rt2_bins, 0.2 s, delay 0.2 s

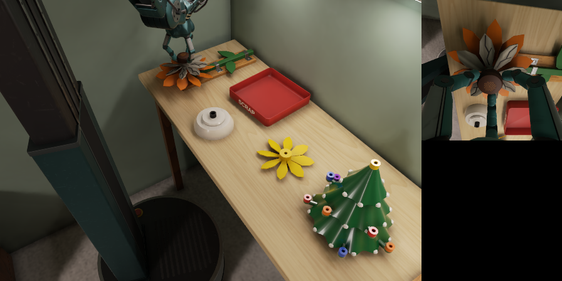R 246 389 119, 1 0 -100, 99 -13 1, 50, tips 0 -34 153, 27 15 152, -30 17 152. Base. Camera 138 -679 805, 11 67 -73, 97 -23 -6

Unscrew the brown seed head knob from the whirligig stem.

0 128 128 128 127 128 43 168 128 129 128 128 128 128 127 129 129 128 128 128
